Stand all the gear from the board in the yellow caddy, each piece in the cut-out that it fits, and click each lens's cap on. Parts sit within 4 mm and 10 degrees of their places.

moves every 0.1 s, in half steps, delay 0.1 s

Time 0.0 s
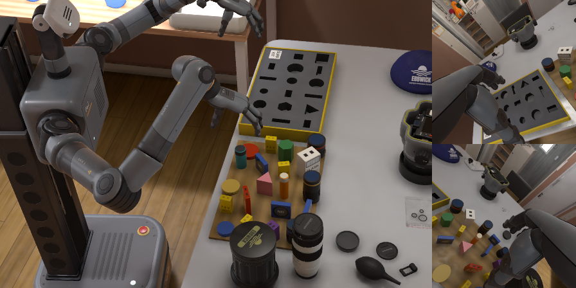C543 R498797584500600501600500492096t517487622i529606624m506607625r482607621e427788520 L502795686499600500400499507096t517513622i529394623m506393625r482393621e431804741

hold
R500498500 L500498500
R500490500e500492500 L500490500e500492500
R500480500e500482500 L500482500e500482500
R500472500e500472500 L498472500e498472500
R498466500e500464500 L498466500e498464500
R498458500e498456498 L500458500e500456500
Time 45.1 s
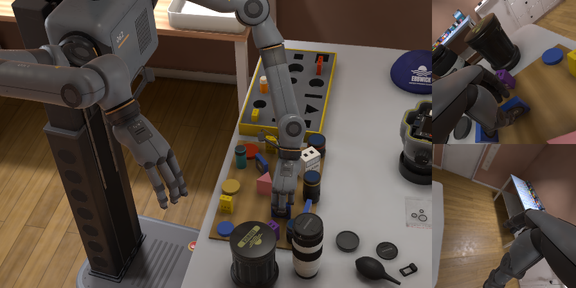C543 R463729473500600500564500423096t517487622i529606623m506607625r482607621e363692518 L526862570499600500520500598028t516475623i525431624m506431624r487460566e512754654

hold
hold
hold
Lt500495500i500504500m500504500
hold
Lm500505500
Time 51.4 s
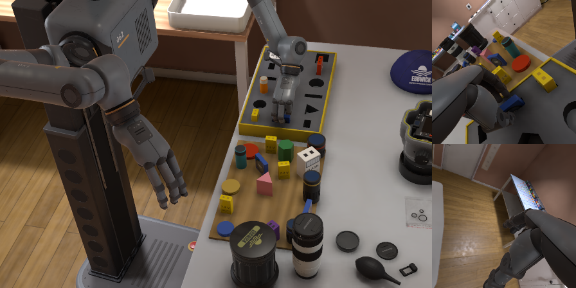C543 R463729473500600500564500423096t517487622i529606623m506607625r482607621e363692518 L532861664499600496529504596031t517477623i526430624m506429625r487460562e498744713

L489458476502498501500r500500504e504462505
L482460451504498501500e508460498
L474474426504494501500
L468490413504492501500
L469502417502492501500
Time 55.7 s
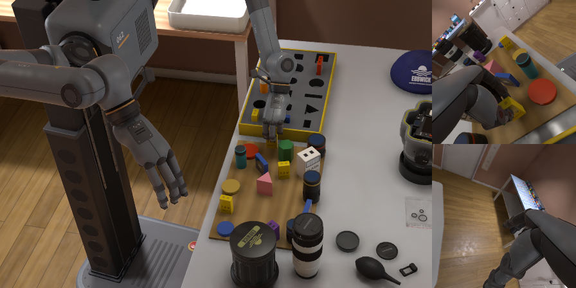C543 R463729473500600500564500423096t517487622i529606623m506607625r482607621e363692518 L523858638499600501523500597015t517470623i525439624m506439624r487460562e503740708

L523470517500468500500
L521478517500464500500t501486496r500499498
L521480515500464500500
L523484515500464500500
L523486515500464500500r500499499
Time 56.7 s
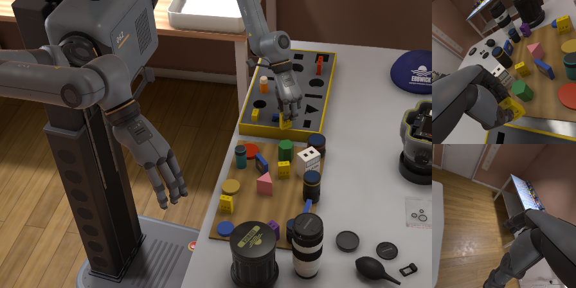C543 R463729473500600500564500423096t517487622i529606623m506607625r482607621e363692518 L535845647499600500461499592015t517470623i525439624m506440624r487458557e492734721

L523500517502464499500
L523500515500464500500
L521500515499464498500
L521502515499464498500
L521504515500464500500
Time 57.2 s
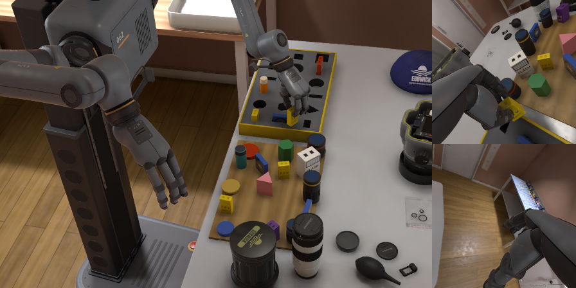C543 R463729473500600500564500423096t517487622i529606623m506607625r482607621e363692518 L541845651499600501432499574015t517470623i525439624m506440624r486457557e487738724

L523502515500464500500
L523502515500464500500
L523504515501464498500
L521506515501464498500
L521508515500464500500
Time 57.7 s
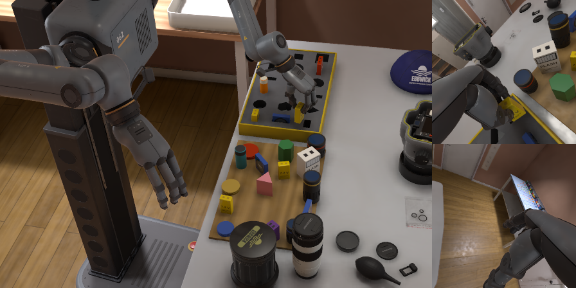C543 R463729473500600500564500423096t517487622i529606623m506607625r482607621e363692518 L547846655499600501412499547015t517470623i525439624m506440624r486457557e485743725

L521510515500466500500
L520516513500478500500
L518522512500490500500
L510516506
hold
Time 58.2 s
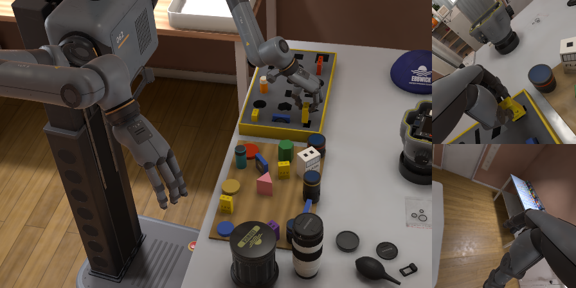C543 R463729473500600500564500423096t517487622i529606623m506607625r482607621e363692518 L552850659499600500403499524015t517470623i525439624m506440624r486457557e485748723

hold
hold
L501508498499502496500
L501516496499506496500
L499522496
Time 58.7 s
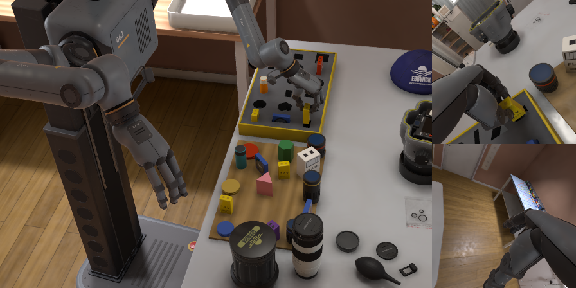C543 R462729473500600500564500423096t517487622i529606623m506607625r482607621e363692518 L553851659500600500403500525015t517470623i525439624m506440624r486457557e485750723

L500524500499502498500
L500528500
L501528502
L500518500
L500508500
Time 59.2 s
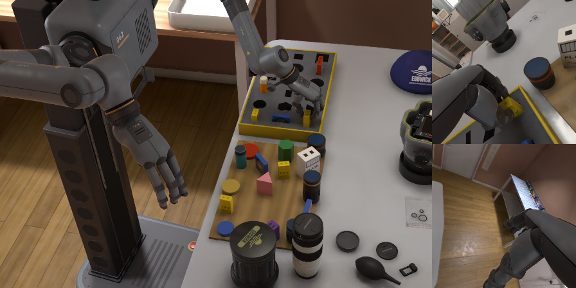C543 R463729473500600500564500423096t517487622i529606623m506607625r482607621e363692518 L553858659501600499404501527015t517470623i525439624m506440624r486457557e484755721

hold
hold
L500510500t501490497i500505498m500505498
L500520500t500496499i500502499m500502499e502510493
L500518500t500501500i500499500m500499500
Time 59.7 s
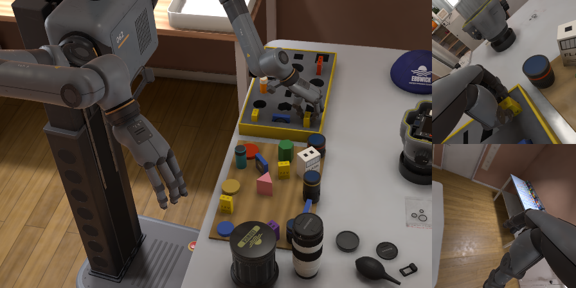C543 R462729473500600500564500423096t517487622i529606623m506607625r482607621e363692518 L553860659501600499404502527015t517470623i525439624m506440624r486457557e484757721

Lt500501500i500498500
Lt500502500i500498500m500498500
L498498501t500502500i500498500m500498500
L498496501t500504500i500496500m500496500
L500490500t500502500i500496500m500495500r500501502
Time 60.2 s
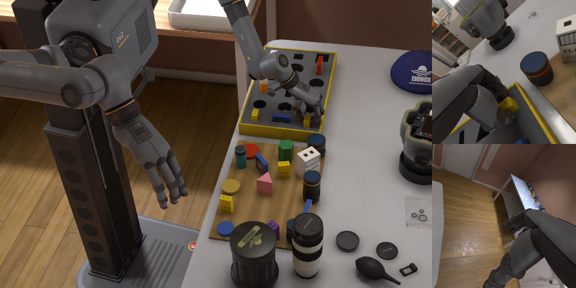C543 R463729473500600500564500423096t517487622i529606623m506607625r482607621e363692518 L553862659501600499404502527020t516473623i525436624m506437624r486457557e484758720

L500476500i500496500r500501505
L498460494m500497500r500502507
L498450476r500502506
L495446452r500501505
L494458423501502502500
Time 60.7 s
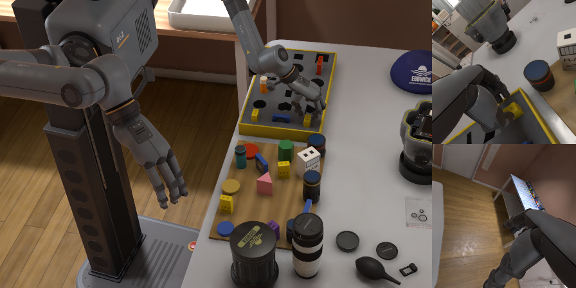C543 R463729473500600500564500423096t517487622i529606623m506607625r482607621e363692518 L553854657502600499404502527027t516475623i525432624m506432624r487460563e485753721

L490474403r500500502e534512466
L490482393501504502500e537524455
L491484392e536528449
L490484395500504500500e535530445
L488486395e533530439
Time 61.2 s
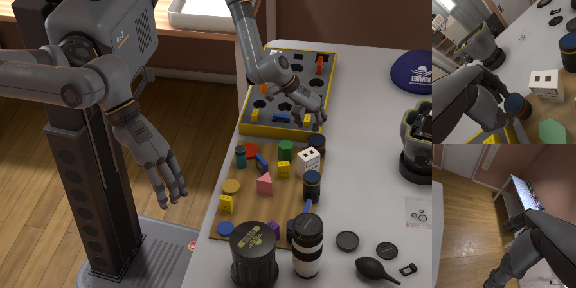C543 R463729473500600500564500423096t517487622i529606623m506607625r482607621e363692518 L550847632500600500404500529027t516475623i525432624m506431624r487460566e494756712

L488488394500502500500
L491488392500504500500
L491490392
L491490392500502500500e525522418
L490492395501502502500e523516415
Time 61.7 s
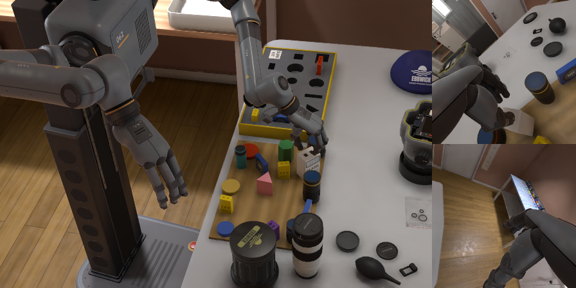C543 R463729473500600500564500423096t517487622i529606623m506607625r482607621e363692518 L548844603500600500405500532027t516475623i525432624m506431624r487460566e501765694

L490494395500504500500e517516410
L488508395500504500500
L488524402
L491540420500502500500
L494550441
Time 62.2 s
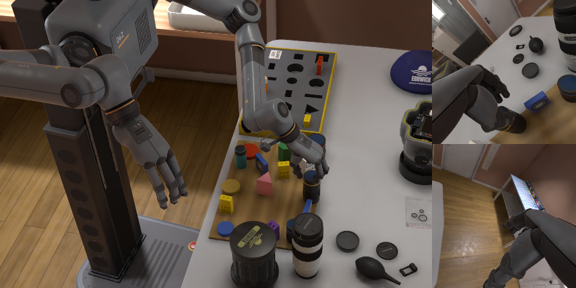C543 R463729473500600500564500423096t517487622i529606623m506607625r482607621e363692518 L545845575499600501406499534027t516475623i525432624m506431624r487460566e504770669

L499548465
L500538484
L499522498
hold
hold
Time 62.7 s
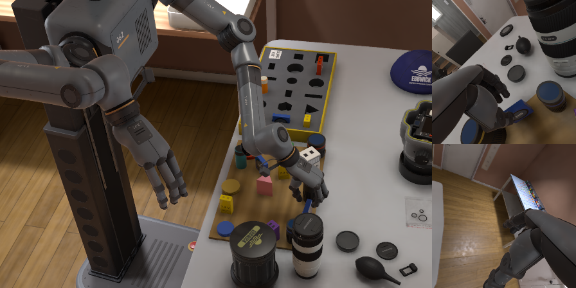C543 R463729473500600500564500423096t517487622i529606623m506607625r482607621e363692518 L544855566499600501406499535027t516475623i525432624m506431624r487460566e500775657

hold
L502510499e500498494
L501520498498498501500
L501526498
L500530500
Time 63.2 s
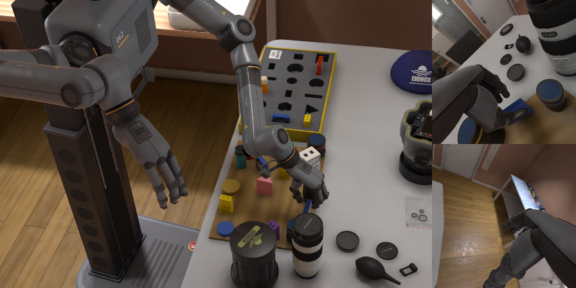C543 R463729473500600500564500423096t517487622i529606623m506607625r482607621e363692518 L544858566499600500406499534027t516475623i525432624m506431624r487460566e500776656

L498524501
L498516501
L500506500500500500500
hold
hold
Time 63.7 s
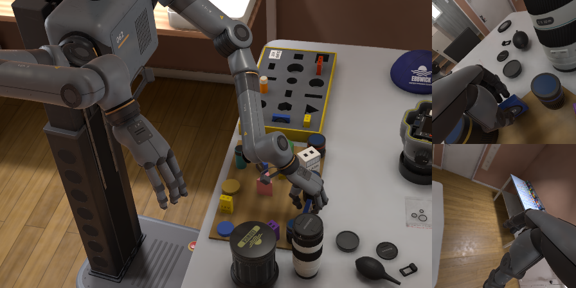C543 R463729473500600500564500423096t517487622i529606623m506607625r482607621e363692518 L544863566499600500406499534027t516475623i525432624m506431624r487460566e497778654

hold
L500500500
Lt501496500i500503500m500505500
hold
Lt500496500i500503500
Lt500497500i500503500m500505500
Lt500497500i500503500m500505500
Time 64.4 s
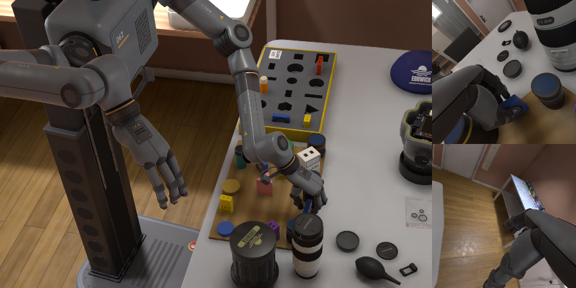C543 R463729473500600500564500423096t517487622i529606623m506607625r482607621e363692518 L544863566499600500406499534019t517471623i525435624m506436624r487460566e497778654

Lt500497500i500503500m500505500
Lt500497500i500503500m500505500
Lt500499500i500503500m500500499
Lt500501500i500504500m500499500
hold
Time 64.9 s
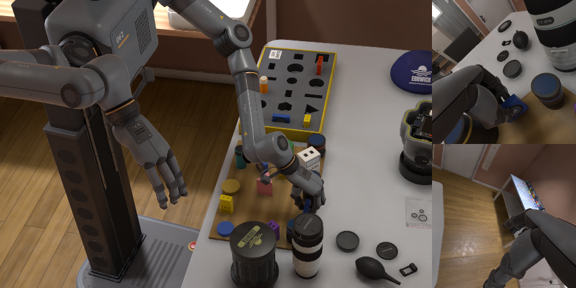C543 R462729473500600500564500423096t517487622i529606623m506607625r482607621e363692518 L544863565499600500406499534013t517469624i525439624m506441624r487460566e497778654

Lt500497500i500499500m500501500
Lt501490497i500501499m500504498r500500499
Lt501485496i500504498m500507497r500500497
Lt501485496i499507498m500508497
L500488500t501487496r500500497
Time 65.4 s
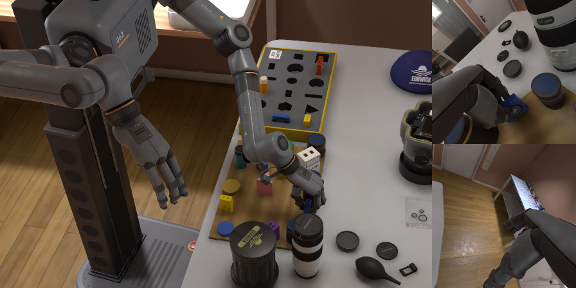C543 R463729473500600500564500423096t517487622i529606623m506607625r482607621e363692518 L544863566499600500406499534010t517466623i525439624m506441624r487460565e497778654

L500470500i499508498r500500497
L501444502
L500422506r500500497e531468531
L502404514500498500500e535460538
L501396520500496500500r500499497e530460544
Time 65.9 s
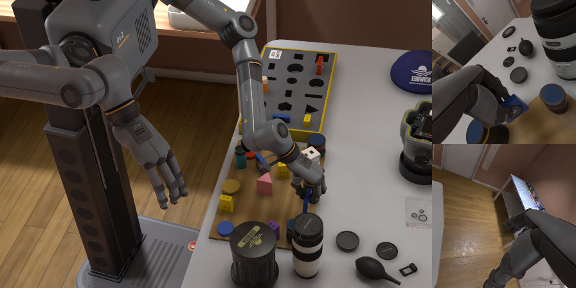C543 R463729473500600500564500423096t517487622i529606623m506607625r482607621e363692518 L544850566499600500406500534010t517467623i525440624m506441624r487460560e501774659

L504402536502490501500e523466548
L507416556502480501500e517474554
L510444576501470502500r500499498e506484559
L513480592500464500500e496496561
L512504598502462499500e489502559
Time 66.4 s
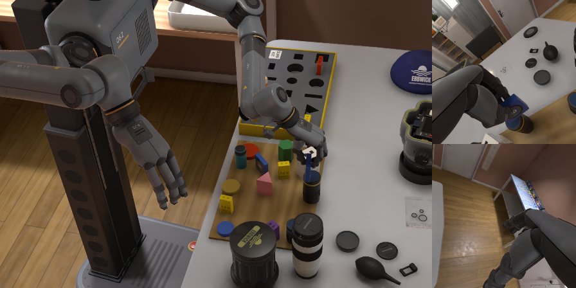C543 R462729473500600500564500423096t517487622i529606623m506607625r482607621e363692518 L546829578499600500402499520010t517467623i525440624m506441624r487459558e507766673

L513514600502462501500e484504556
L512514598501462502500e482502555
L512514598500462500500e481502553
L512514598502462499500e481502551
L514512598502462499500e482500546
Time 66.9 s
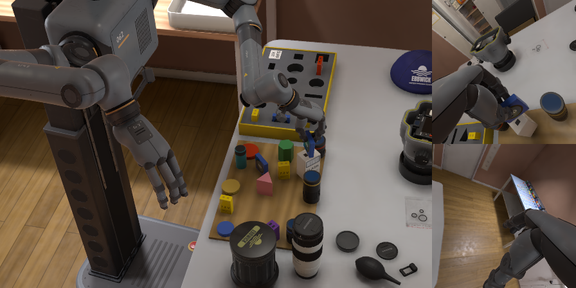C543 R463729473500600500564500423096t517487622i529606623m506607625r482607621e363692518 L550832607499600499402499482010t517467623i525440624m506441624r487458556e502767688

L514512598502462499500e481496545
L514512598502462499500e479494543
L512514596501462502500e478494541
L512514596501462502500e480492541
L512514598502464499500e481492536
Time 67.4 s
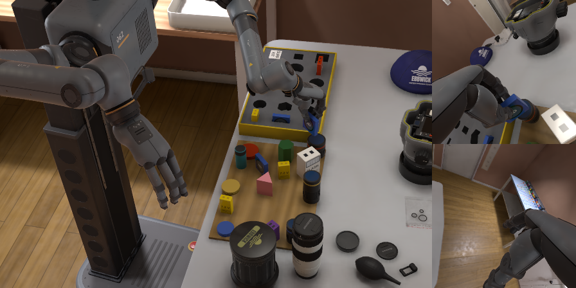C543 R463729473500600500564500423096t517487622i529606623m506607625r482607621e363692518 L553836634499600500414499448010t517467623i525440624m506441624r487458556e497766701

L514512598502464499500e480490534
L514512598502462499500e480490532
L512512598500462500500e481490530
L512514596500462500500e483490528
L512516598502462499500e485490523
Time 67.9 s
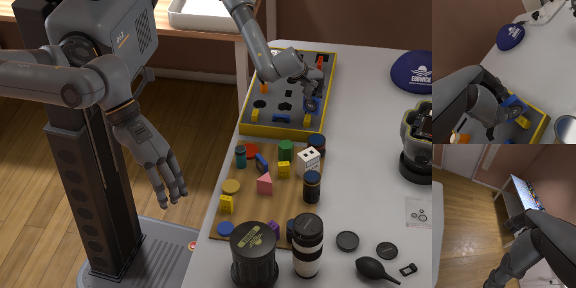C543 R463729473500600500564500423096t517487622i529606623m506607625r482607621e363692518 L557840660499600500437499422010t517467623i525440624m506441624r487458556e491763710

L512518596502462499500
L514522596500462500500
L513524594500464500500
L512526588502468499500
L508526568502476499500
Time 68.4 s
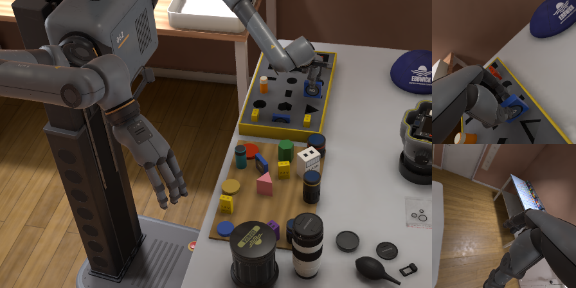C543 R463729473500600500564500423096t517487622i529606623m506607625r482607621e363692518 L560845686499600500468500405010t517467623i525440624m506441624r487458556e487762715

L504528545500486500500
L504520522
L502510508
hold
hold
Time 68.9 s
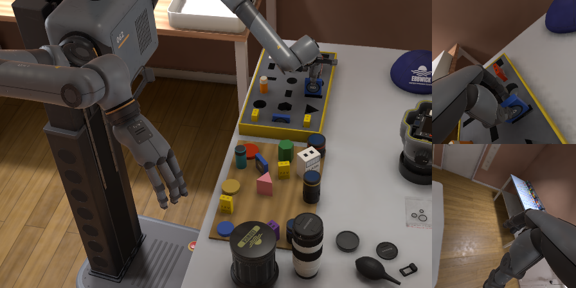C543 R463729473500600500564500423096t517487622i529606623m506607625r482607621e363692518 L561851695499600500476500403010t517467623i525440624m506441624r487458556e486764715

hold
L501508498504510499500
L503516495507516496500
L503520495505512496500e503504495
L502522499
L500526500
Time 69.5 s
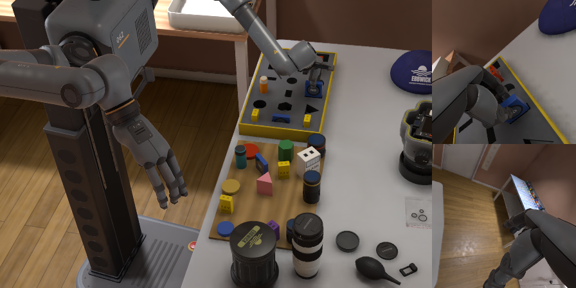C543 R463729473500600500564500423096t517487622i529606623m506607625r482607621e363692518 L562854694501600503469503405010t517467623i525440624m506441624r487458556e487765714

L500530500
L500520500
hold
hold
hold
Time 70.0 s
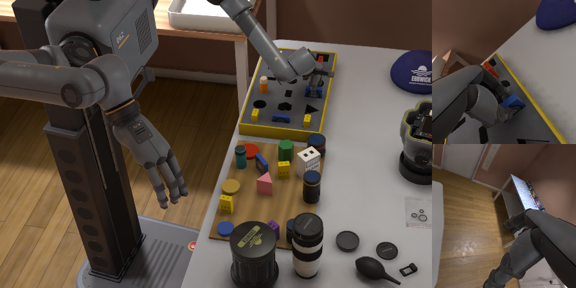C543 R463729473500600500564500423096t517487622i529606623m506607625r482607621e363692518 L562859694501600503469503405010t517467623i525440624m506441624r487458556e487768712

L498512501t500494498i500504499m500504498
L498522501t501500500i500501500m500501500
L500518500t500501500i500499500m500499500
Lt500501500i500498500m500498500
Lt500501500i500497500m500497500
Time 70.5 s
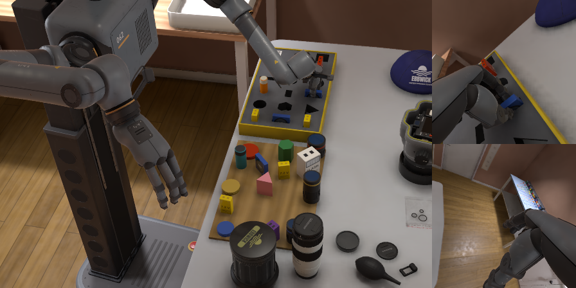C543 R463729473500600500564500423096t517487622i529606623m506607625r482607621e363692518 L562862694501600503469503405013t517469623i525439625m506440625r487458556e487769710

Lt500502500i500497500m500497500
L500496500t500506500i501494500m500492500r500501504
L500490500t500506500r500502506
L498476501t500504500i500496500r500502506
L494462493i500498500r500501506
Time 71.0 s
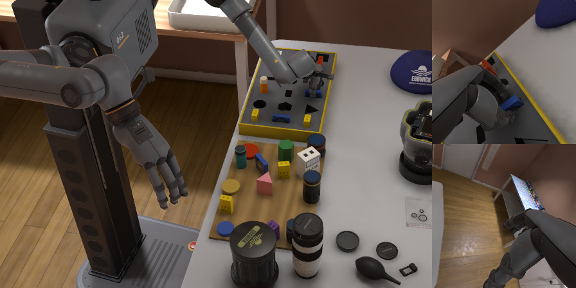C543 R463729473500600500564500423096t517487622i529606623m506607625r482607621e363692518 L562861694501600503469504405026t517474623i525433625m506432625r487460561e487769711

L482458472498506501500
L466464445498514501500r500499503e496480518
L455478425501520502500e498490509
L447492413501524502500e498504499
L443502406499528502500r500500501
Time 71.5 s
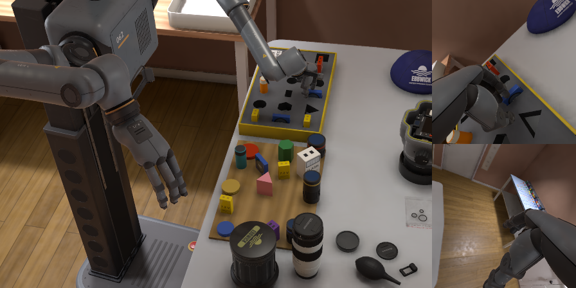C543 R462729473500600500564500423096t517487622i529606623m506607625r482607621e363692518 L554852681501600503458503409027t517475623i525432625m506431625r487460566e486765715

L443502406499528502500
L442502408499526502500
L441500406499528502500e503520481
L444500408498528501500e506520476
L444500408498528501500e507524471
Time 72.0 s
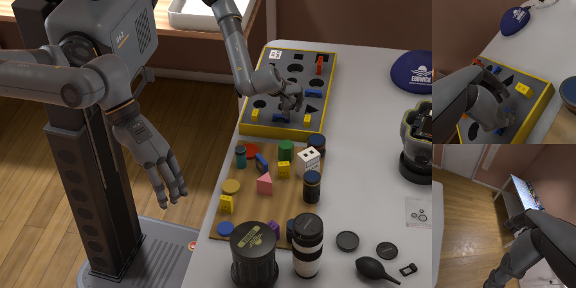C543 R462729473500600500564500423096t517487622i529606623m506607625r482607621e363692518 L540853658500600502438501421027t517475623i525432625m506431625r487460567e485770711

L443502406499526502500e507528465
L444500408499526502500e508530461
L443500406498528501500e507528457
L444500409498528501500e506528455
L448502417498524501500e506526453
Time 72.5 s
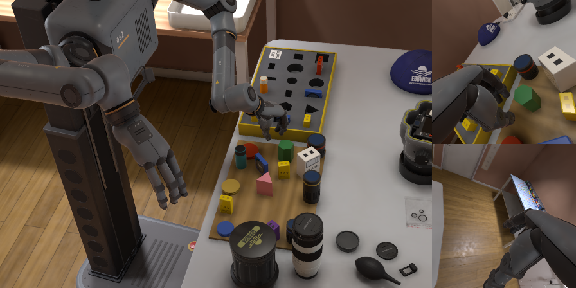C543 R463729473500600500564500423096t517487622i529606623m506607625r482607621e363692518 L523852630500600501419500442027t517475623i525432625m506431625r487460567e487777702

L456506429498520501500e505522457
L469512448498514501500
L481518468
L490514486
L497506497
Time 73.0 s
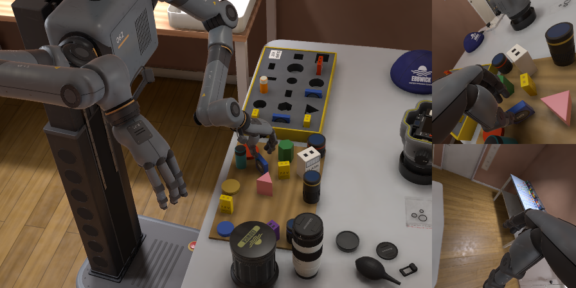C543 R462729473500600500564500423096t517487622i529606623m506607625r482607621e363692518 L514855616500600500412500453027t517475623i525432625m506431625r487460567e488783691

hold
hold
L500508500
L500518500
L500526500
L501530502
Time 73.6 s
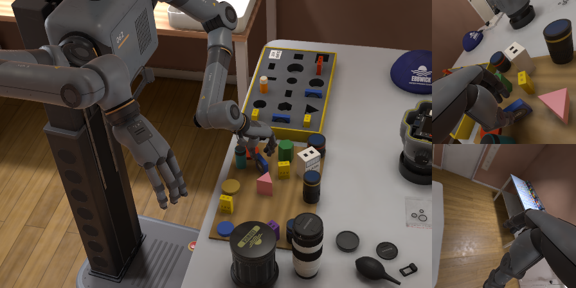C543 R463729473500600500564500423096t517487622i529606623m506607625r482607621e363692518 L514857615499600500412499453027t517475623i525432625m506431625r487460567e487784690

L501524502
L500516500
hold
hold
hold
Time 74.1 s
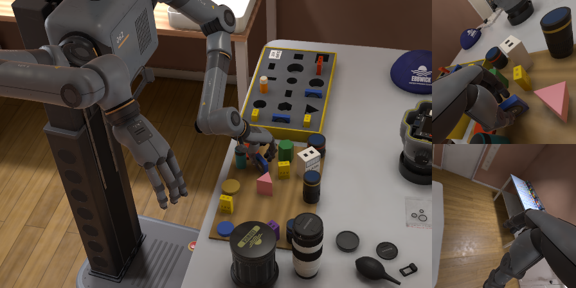C543 R463729473500600500564500423096t517487622i529606623m506607625r482607621e363692518 L514863616499600500412499453027t517475623i525432625m506431625r487460567e486785689

Lt500495500i500505500m500505500
hold
Lm500505500
Lt500496500i500505500m500505500
Lt500496500i500505500m500505500
Lt500496500i500505500m500505500
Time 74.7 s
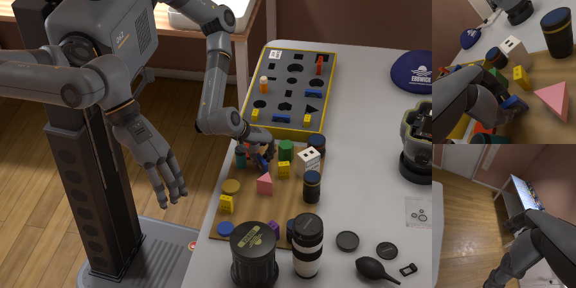C543 R463729473500600500564500423096t517487622i529606623m506607625r482607621e363692518 L514863616499600500412499453017t517470623i525437625m506437625r487460567e486785689

Lt500496500i500505500m500506500
Lt500497499i500502499m500502499
Lt501491497i500504498m500503498r500500498
Lt502484494i500506497m500505496r500500497
L501490502m500506497
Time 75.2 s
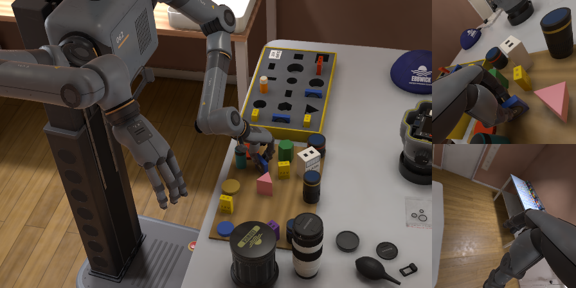C543 R462729473500600500564500423096t517487622i529606623m506607625r482607621e363692518 L514863616499600500412499453011t517468624i525441625m506441625r487460567e486785689

L501472504i499508498m500507497r500500497
L501458518500496500500t501486496r500500497e508482523
L503450543500492500500i499509497
L506452567500486500500r500500497
L507460587500480500500
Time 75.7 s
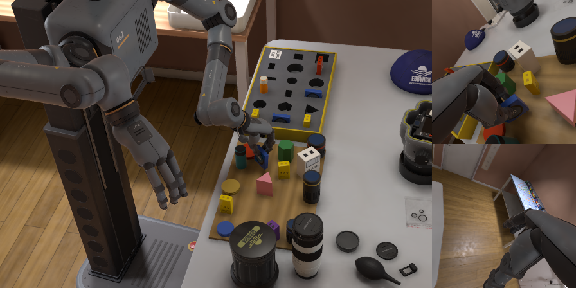C543 R462729473500600500564500423096t517487622i529606623m506607625r482607621e363692518 L515855620500600499413499450010t517467623i525440625m506441624r487460562e487782695

L510462597500478500500e485458573
L510462599502478499500i499507498r500499497e484452571
L510464599502478499500e481448567
L508466597501476502500e478444564
L508468599501476502500e477438560
